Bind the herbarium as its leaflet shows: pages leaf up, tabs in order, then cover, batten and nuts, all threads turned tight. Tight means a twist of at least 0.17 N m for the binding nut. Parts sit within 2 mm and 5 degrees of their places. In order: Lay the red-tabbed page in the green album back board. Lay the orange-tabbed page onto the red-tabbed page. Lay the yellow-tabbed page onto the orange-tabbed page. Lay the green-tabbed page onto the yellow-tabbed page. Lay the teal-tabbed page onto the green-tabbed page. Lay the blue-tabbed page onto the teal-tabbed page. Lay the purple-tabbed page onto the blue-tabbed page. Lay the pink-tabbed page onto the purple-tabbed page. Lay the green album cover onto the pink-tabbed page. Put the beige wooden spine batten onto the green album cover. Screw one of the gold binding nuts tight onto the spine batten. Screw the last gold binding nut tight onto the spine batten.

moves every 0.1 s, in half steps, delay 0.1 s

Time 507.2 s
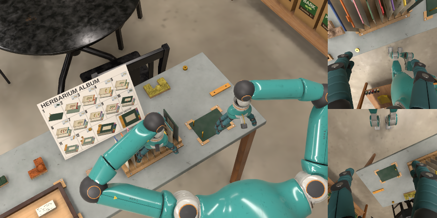C557 R557836444501600500401501484126t500425646i512574647m488574647e629792446 L479847421500600500599500517126t500575645i512426647m488426647e428813371

hold
R500492500e495514514 L500492500
R500476497e486526531 L499476499501500501500e500486503
R500460497501500501500e478524534 L499460499e498480509
R500452497e474512525 L500452497501500501500e498476514
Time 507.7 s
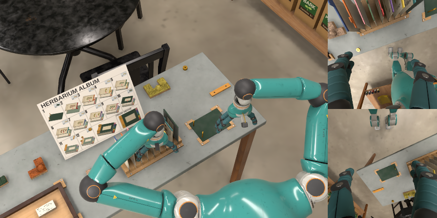C557 R557832444500600501401501484126t500425646i512574647m488574647e628795449 L479843421500600501599500516126t500575645i512426647m488426647e428811371

R501452499e476504518 L501450499e499476516
R500460500e478502513 L500460500e500480518
R499478504499500499500e485500508 L497476503497498500500e498484514
R499496504e492506506 L499494504e497502516
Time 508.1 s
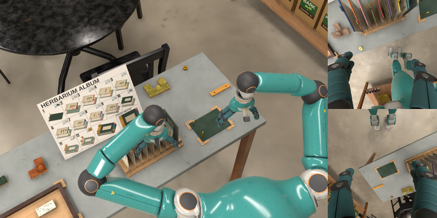C557 R557822443500600501401500485126t500425646i512574647m488574647e623797453 L479833421500600501599500516126t500575645i512426647m488426647e427806375

R500506503e496508504 L500504503e499512516
R501504501499500499500
hold
hold
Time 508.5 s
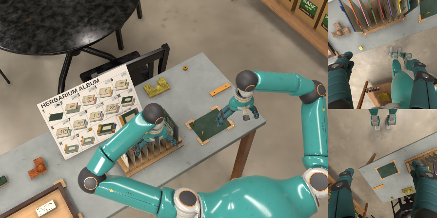C557 R557822444501600500401501485126t500425646i512574647m488574647e622798454 L479834421500600500599500517126t500575645i512426647m488426647e427807377

Rt500505500i500495500m500495500 L489508488
Rt500512500i500488500m500488500 L477520474
R499500499t500511500i500489500m500489500 L464530459
Rt500510499i500490499m500490499 L456538450499502501500
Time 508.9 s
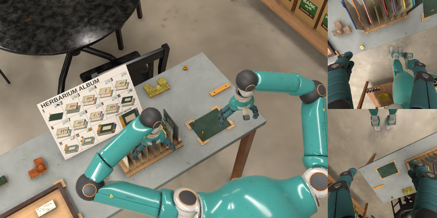C557 R557822444501600500401501484114t500433646i512565647m488565647e622798454 L476837418500600501599500517126t500575645i512426647m488426647e426806370

Rt500507499i500489499m500489499 L455542446
Rt500506500i500489500m500489500 L456538450
Rt500506500i500488500m500488500 L465528461
Rt500506500i500487500m500487500 L477520474
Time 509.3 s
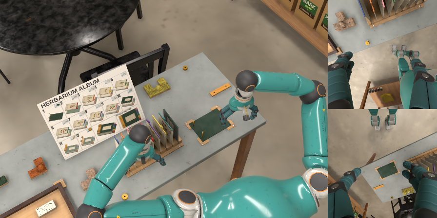C557 R557822444501600500401501484092t500443646i512552647m488552647e622798454 L465845406500600500599500517126t500575645i512426647m488426647e431797342

Rt500507500i500488500m500488500 L488510486
Rt500508500i500488500m500488500
Rt500509500i500488500m500488500
Rt500509500i500488500m500488500
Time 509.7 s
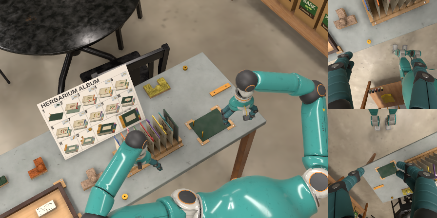C557 R557822444501600500401501485069t500451646i512537647m488537647e622798454 L463847404500600501599500516126t500575645i512426647m488426647e434795334

Rt500509500i500488500m500488500
Rt500511500i500488500m500488500
Rt500512500i500488500m500488500 L500500500499500499500
Rt500512500i500488500m500488500
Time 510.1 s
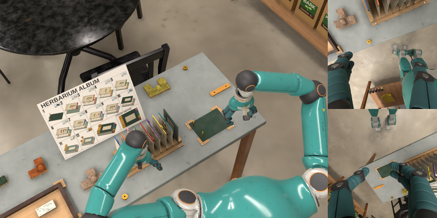C557 R557822444501600500401501484043t500463646i512523647m488523647e622798454 L463847404500600501599500516126t500575645i512426647m488426647e434795334

Rt500512500i500495500m500495500
Rt500512500i500495500m500495500 B501503502
Rt500512500i500498500m500498500 B504508506
Rt500505498i500494498m500494498 B508515510
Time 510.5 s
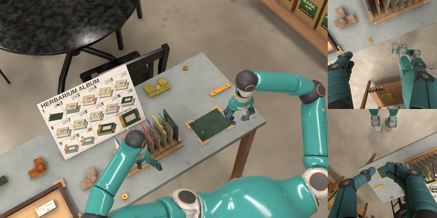C557 R556822444501600500401501484020t500478646i512515647m488515647e621798454 L463847404500600500599500517126t500575645i512426647m488426647e434795335

Rt500502500i500499500m500499500 L494502503 B511522514
Rt500504499i500497499m500497499 B513527517
Rt500514495i500491496m500491496 B515531520
Rt500503500i500501500m500501500 B516533522
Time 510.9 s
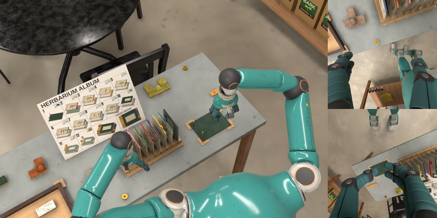C557 R541822447501600500402501480010t500484645i512511646m488511646e607798460 L449847402500600500598500521126t500575645i512426647m488426647e425795332

Rt500504498i500497499m500497499 B516533522
Rt500495503i500506503m500506503 B516532521
Ri500504502m500504502 B515530520
B513526518
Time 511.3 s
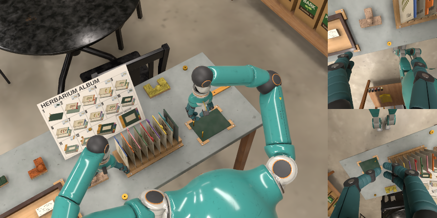C557 R518822450501600500404501473005t500488644i512510646m488510646e584798467 L430847399500600500596500528126t500575645i512426647m488426647e411795328

B510521514
B507514510
B504508505
hold
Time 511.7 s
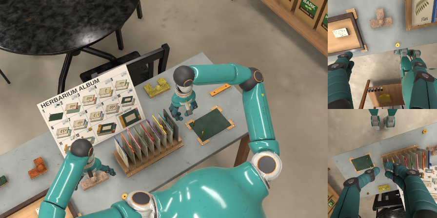C557 R505822451501600500405501469010t500486645i512513647m488513647e569798471 L419847396500600500595500532126t500575645i512426647m488426647e402795324

hold
hold
hold
hold
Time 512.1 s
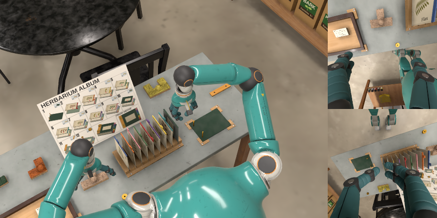C557 R506822451501600500405501469010t500486645i512513647m488513647e568798471 L419847396500600500595500532126t500575645i512426647m488426647e401795324

E499500
E484503
E456508
E422513
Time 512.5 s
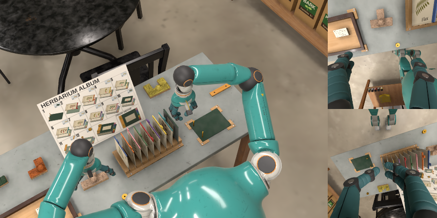C557 R505822451501600500405501469010t500486645i512513647m488513647e568798471 L419847396500600500595500532126t500575645i512426647m488426647e401795324

E395518
E382520
E387519
E410515
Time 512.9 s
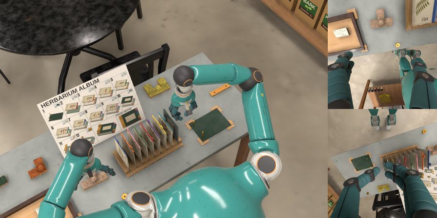C557 R505822451501600500405501469010t500486645i512513647m488513647e568798471 L419847396500600500595500532126t500575645i512426647m488426647e401795324

E445509
hold
hold
hold
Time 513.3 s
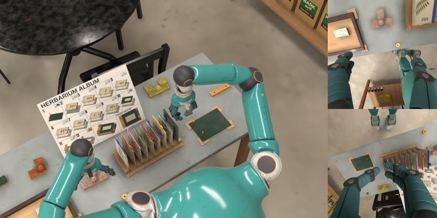C557 R505822451501600500405501469010t500486645i512513647m488513647e568798471 L419847396500600500595500532126t500575645i512426647m488426647e401795324

hold
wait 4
R495502503502500500500
R491506507504502503500
R489510508506504503500
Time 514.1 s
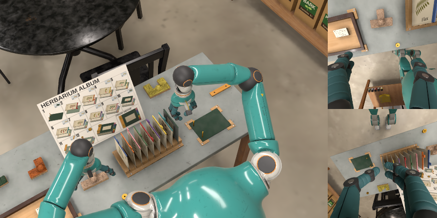C557 R505822451500600501405501469010t500486645i512513647m488513647e567798471 L419847396500600500595500532126t500575645i512426647m488426647e401795324

R486514512507504505500
R481516515511504506500
R477518519513506508500
R473518520513506510500
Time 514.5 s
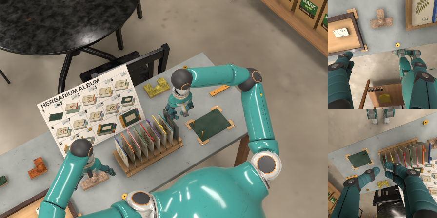C557 R501826454497600508404499473010t500486645i512513647m488513647e567799471 L419847396500600500595500532126t500575645i512426647m488426647e401795324

R470522524515506510500
R467524527519504511500
R465522529520504513500
R461522530522504516500
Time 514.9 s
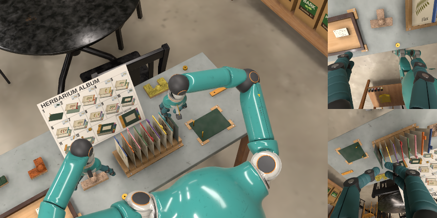C557 R494830460489597521403495476010t500486645i512513647m488513647e565801472 L419847396500600500595500532126t500575645i512426647m488426647e401795324

R459522532524502516500
R457520532526502516500
R455518531527500518500
R451514531529496521500
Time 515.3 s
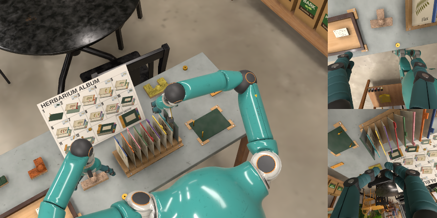C557 R484835468479590539404487476010t500486645i512513647m488513647e563803472 L419847396500600500595500532126t500575645i512426647m488426647e401795324

R449512527531494523500
R446508522531490525500
R445504516531486525500e490512500
R444500509532484525500e492510501
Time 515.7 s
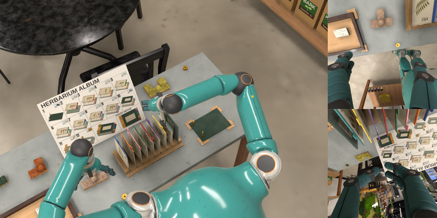C557 R472837474462573556408478467010t500486645i512513647m488513647e561806473 L419847396500600500595500532126t500575645i512426647m488426647e401795324

R443496499532482525500
R443494489532478525500
R443492477532472525500e490520502
R445490463532468525500e493518503
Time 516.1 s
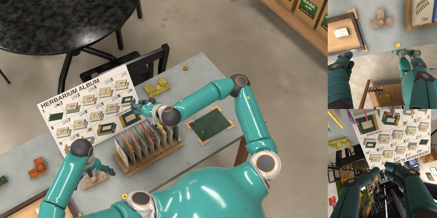C557 R459835473441549564420472447010t500486645i512513647m488513647e558810473 L419847396500600500595500532126t500575645i512426647m488426647e401795324

R449490450532466527500e488520500
R454490434532462527500e488520500
R460492421531458525500e490522500
R466492408531456523500e488520500
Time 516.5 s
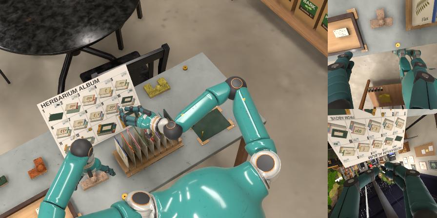C557 R447832461417520553444475421010t500486645i512513647m488513647e555814473 L419847396500600500595500532126t500575645i512426647m488426647e401795324

R472494396529452521500e488522500
R467496398529448519500e488510498
R458496421531448511500e489484494
R451506450528454500500e487466490
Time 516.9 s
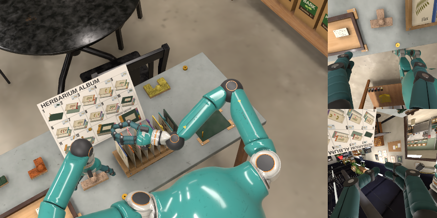C557 R439830438402498520480490403010t500486645i512513647m488513647e552817473 L419847396500600500595500532126t500575645i512426647m488426647e401795324

R454518471528458492500e488462488
R462526482529460484500e490458486
R474538488524464477500e492458487
R484540485509466471500e492462487
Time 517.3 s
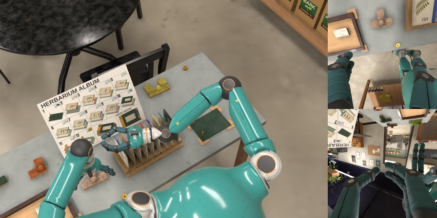C557 R429835430401505489512511401010t500486645i512513647m488513647e549809470 L419847396500600500595500532126t500575645i512426647m488426647e401795324

R495538479490470462500e488464484
R506538477477478456500e488462484
R513538482473486449500
R519540493476494446500
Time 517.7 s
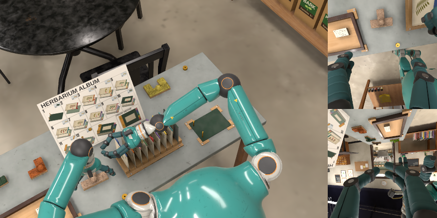C557 R429845425411531467533495406010t500486645i512513647m488513647e547801467 L419847396500600500595500532126t500575645i512426647m488426647e401795324

R526532500478502444500e491462480
R531534509483508443500e491470482
R535534520487514443500e491472482
R538530526489518444500e491474482
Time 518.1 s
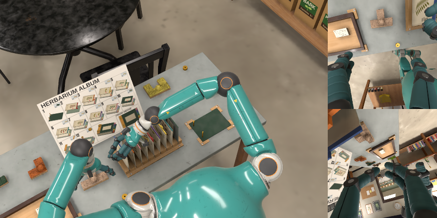C557 R435853426429559462523468408010t500486645i512513647m488513647e545794463 L419847396500600500595500532126t500575645i512426647m488426647e401795323

R540520530492522446500e493474483
R540516530496528449500e493476483
R540510530497530453500e493474481
R540506530499532457500e493478483
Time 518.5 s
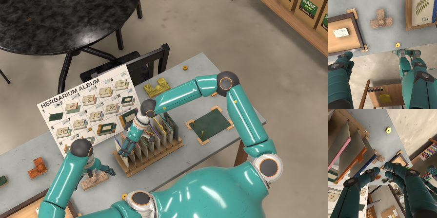C557 R444858433451581469490459409010t500486645i512513647m488513647e544789460 L419847396500600500595500532126t500575645i512426647m488426647e401795324

R539502532502534460500e494482485
R538498532504534464500e494484487
R538496532505534466500e494484487
R534490530507534469500e494486487
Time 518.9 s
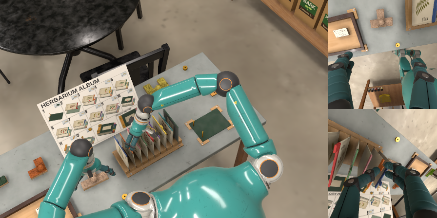C557 R453859440469593480457467416010t500486645i512513647m488513647e543785457 L419847396500600500595500532126t500575645i512426647m488426647e401795324

R532492527506532473500e494488487
R531490525508530477500e496486487
R529486523509528479500e496488489
R527486520509526481500e495490491
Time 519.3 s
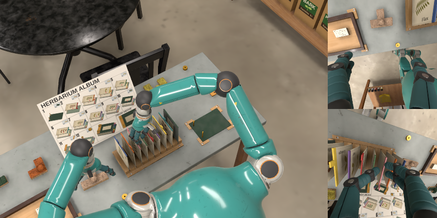C557 R461857446485598490432482428010t500486645i512513647m488513647e542782454 L419847396500600500595500532126t500575645i512426647m488426647e401795324

R523488520507522483500e495492491
R520488517506520487500e495492491
R516492513506518489500e497494493
R512492512505514491500e495498495
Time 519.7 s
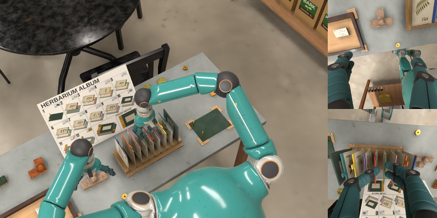C557 R466854450495600497420494441010t500486645i512513647m488513647e542780452 L419847396500600500595500532126t500575645i512426647m488426647e401795324

R511492508505510493500e499496496
R507496505503508494500
R504496503502504498500
hold
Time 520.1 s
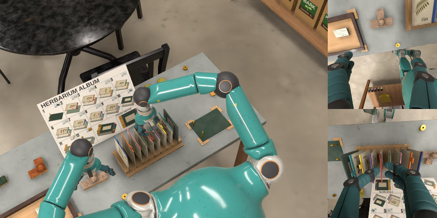C557 R468853452500600500415500447010t500486645i512513647m488513647e541779451 L419847396500600500595500532126t500575645i512426647m488426647e401795323

hold
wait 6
R494510513
R486522526
R480536539
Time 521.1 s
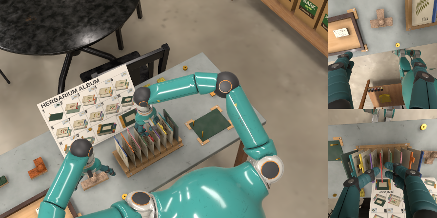C557 R468854453500600500415500447010t500486645i512513647m488513647e541779451 L419847396500600500595500532126t500575645i512426647m488426647e401795324

R475544547
R480544539
R488540522i500499500m500499500
R493532509t500504499i500497499m500497499
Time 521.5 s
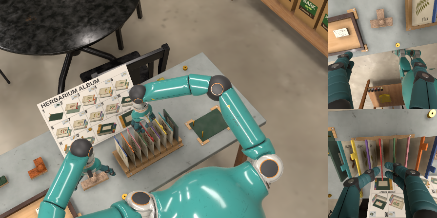C557 R463863462500600500415500447010t500486645i512513647m488513647e535788454 L419847396500600500595500532126t500575645i512426647m488426647e401795324

R496524501t500502500i500499500m500499500
R498514500t500504499i500496499m500496499
Rt500500501i500500501m500500501
hold
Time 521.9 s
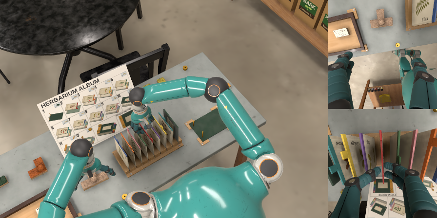C557 R462868463500600500415500447005t500488645i512511646m488511646e534791455 L419847396500600500595500532126t500575645i512426647m488426647e401795324

Rt500503500i500497500m500497500
Rt500505500i500494500m500494500
Rt500505500
Rt500501499i500499499m500499499
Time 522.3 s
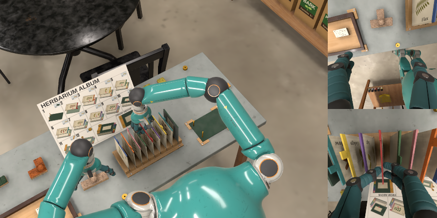C557 R462868463500600500415500447001t500490646i512509647m488509647e534791455 L419847396500600500595500532126t500575645i512426647m488426647e401795324

Rt500508495i500494496m500494496
Rt500516491i500488494m500488494
Rt500520489i500484492m500485492
Ri500485493m500485493
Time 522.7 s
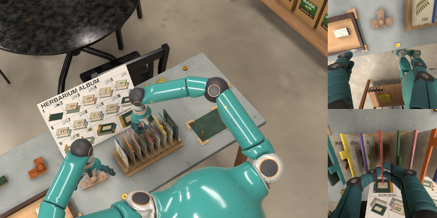C557 R462868463500600500415500447000t500492645i512507646m488507646e534791455 L419847396500600500595500532126t500575645i512426647m488426647e401795324

hold
hold
R500482500
R500464500
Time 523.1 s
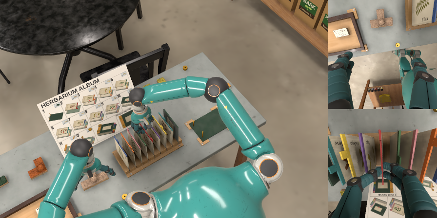C557 R462868463500600500415500447000t500492644i512507646m488507646e534791455 L419847396500600500595500532126t500575645i512426647m488426647e401795324

R502444500498500502500
R504430501
R505416505497498504500
R507406505495498507500
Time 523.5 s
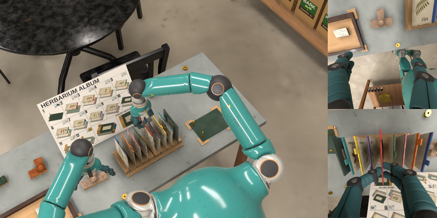C557 R463854464499600499415498447000t500493644i512507646m488507646e536786453 L419847396500600500595500532126t500575645i512426647m488426647e401795324

R518406513487500516500
R529412519482500524500
R539426524482500527500
R542436527481500531500
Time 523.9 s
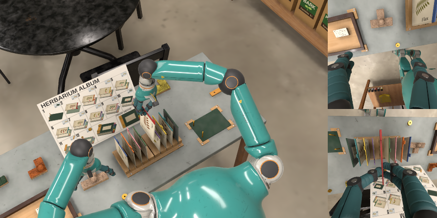C557 R467834467484598490417481447000t500493644i512507646m488507646e547780455 L419847396500600500595500532126t500575645i512426647m488426647e401795324

R556454533479500531500
R569472539479500529500
R582494545481500529500
R590510546482500527500
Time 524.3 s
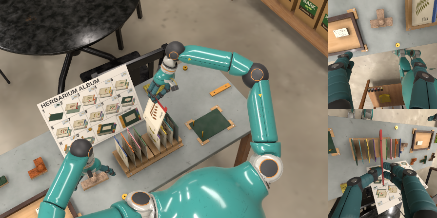C557 R480825474462589476425455452000t500493644i512507646m488507646e569782463 L419847396500600500595500532126t500575645i512426647m488426647e401795323

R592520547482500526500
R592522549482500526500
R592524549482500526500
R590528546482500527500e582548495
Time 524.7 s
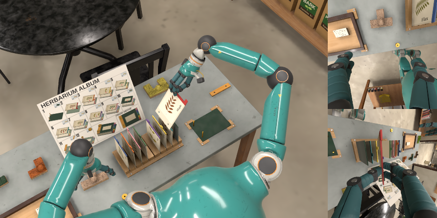C557 R501829485445576465436435460000t500493644i512507646m488507646e594793467 L419847396500600500595500532126t500575645i512426647m488426647e401795323

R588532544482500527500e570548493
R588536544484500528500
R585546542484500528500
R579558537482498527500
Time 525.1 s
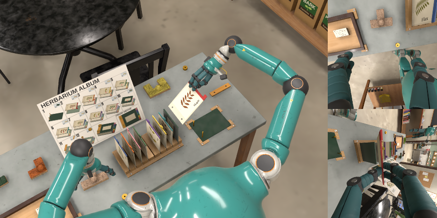C557 R520836494430557457452418469000t500493644i512507646m488507646e611805466 L419847396500600500595500532126t500575645i512426647m488426647e401795323

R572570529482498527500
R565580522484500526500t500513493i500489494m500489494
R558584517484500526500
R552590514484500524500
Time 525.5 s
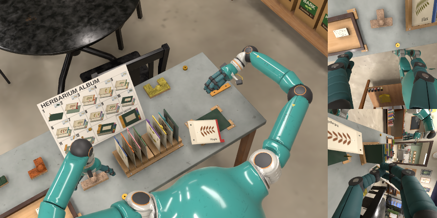C557 R536852500421536450470407480000t500499642i512503644m488503644e618819465 L419847396500600500595500532126t500575645i512426647m488426647e401795323

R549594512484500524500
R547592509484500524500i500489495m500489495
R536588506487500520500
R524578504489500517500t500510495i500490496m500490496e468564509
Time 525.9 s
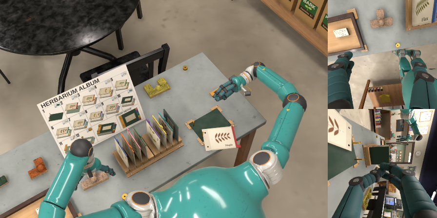C557 R547872502416515447487401492000t500499642i512503645m488503645e617835466 L419847396500600500595500532126t500575645i512426647m488426647e401795323

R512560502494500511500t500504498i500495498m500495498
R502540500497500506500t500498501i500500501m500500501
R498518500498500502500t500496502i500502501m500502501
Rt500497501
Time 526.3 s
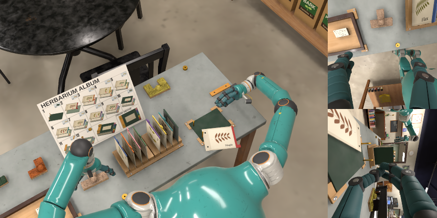C557 R549883503416507447495400496000t500496643i512504646m488504646e611847468 L419847396500600500595500532126t500575645i512426647m488426647e401795324

R500500500
Rt500499500
R502500498
R510502487503504496500t500496501i500504500m500503500
R521506471505510493500t500490502i500510501m500510501
R536508451506516487500t500485502i500514501m500514501
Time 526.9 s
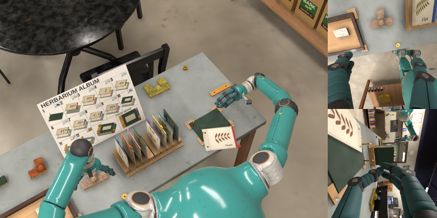C557 R550884501415508448494400496000t500494644i512505646m488505646e613846467 L419847396500600500595500532126t500575645i512426647m488426647e401795324

R547512434509520483500m500512500
R555514421511524481500i500507500
R560514416512526478500
R562514413514526478500
